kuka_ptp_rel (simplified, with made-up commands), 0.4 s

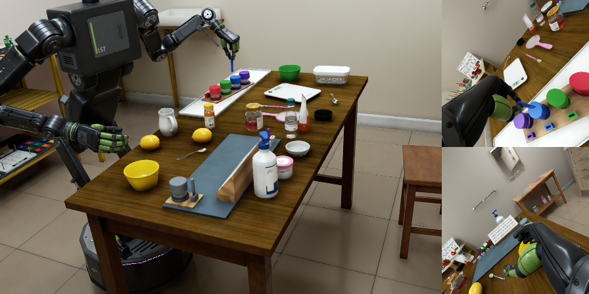R joints -34 52 -2 123 66 0 56, 379 -221 913, 41 88 -26, 91 -42 0, 66, tips 15 6 124, 21 87 125, 4 87 125, -12 87 122, -27 88 110. L joints -36 29 79 109 71 -85 -43, 160 615 923, 4 13 -99, -100 -5 -5, 0, tips 17 -36 124, 19 -53 126, 6 -45 62, -10 -43 56, -22 -42 51. Torso joints 440. Base. Camera 1545 -991 1514, -61 65 -45, 75 65 -9

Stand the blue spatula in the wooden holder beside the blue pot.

R: PTP_REL {A1 0.13, A2 -0.02, A3 -0.06, A4 -0.07, A5 0.01, A6 -0.07, A7 0.02}
R: GRIP(66.5)
L: PTP_REL {A1 -0.99, A2 -4.57, A3 1.20, A4 -5.20, A5 1.67, A6 2.11, A7 -10.29}
